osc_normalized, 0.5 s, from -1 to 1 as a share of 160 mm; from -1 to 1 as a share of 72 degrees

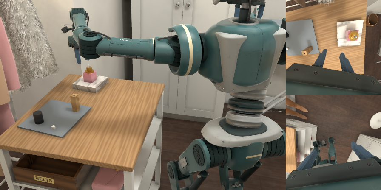R 347 -230 352, 0 0 -100, 0 -100 0, 110. L 440 554 193, 1 0 -100, 62 -79 0, 43. Base. Camera -842 573 700, 85 -21 -49, -24 -97 0

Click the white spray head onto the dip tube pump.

[0.000, 0.000, 0.000, 0.000, 0.000, 0.000, -1.00, -0.648, 0.356, -0.024, -0.003, 0.001, 0.170, 0.36, 0.000, 0.000, 0.000]
